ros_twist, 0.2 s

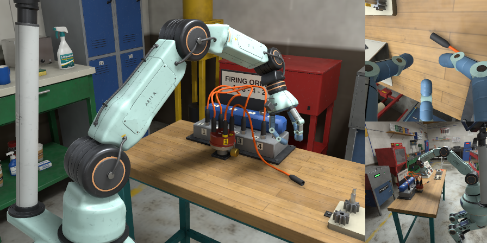R 519 -255 941, -14 -46 -87, 46 75 -47, 41, tips 0 -28 147, 24 14 147, -24 15 147. Base. Camera -488 -601 1392, 74 57 -36, 61 -80 -2

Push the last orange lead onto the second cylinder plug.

twist: {linear: {x: -0.022, y: -0.022, z: -0.225}, angular: {x: -0.16, y: 0.39, z: 0.16}}
gripper: {position: 0.041}
thumb: {thumb_x: 0.000, thumb_y: 0.000, thumb_z: 0.000}
index: {index_x: 0.000, index_y: 0.000, index_z: 0.000}
middle: {middle_x: 0.000, middle_y: 0.000, middle_z: 0.000}
cmd_vel: {linear: {x: 0.000, y: 0.000}, angular: {z: 0.00}}
